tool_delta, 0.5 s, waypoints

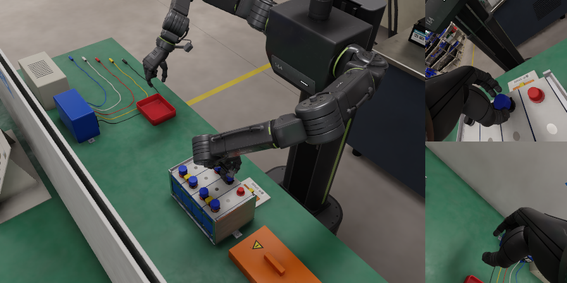R -185 787 1073, 0 100 0, -80 0 -61, 21, tips 13 16 105, 13 62 105, 5 36 62, -8 34 56, -18 33 50. L 50 899 764, 0 100 0, -60 0 -80, 32, tips 13 -17 104, 20 -62 105, 5 -61 105, -8 -34 56, -17 -33 50. Base. Camera 1055, 0 71 71, 100 0 0

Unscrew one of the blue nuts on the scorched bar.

R499500500t500500500i501500500m500500499r500500500l500500500 L500500500500500500489t500495500i500506500m500507500l500500500 B500500500
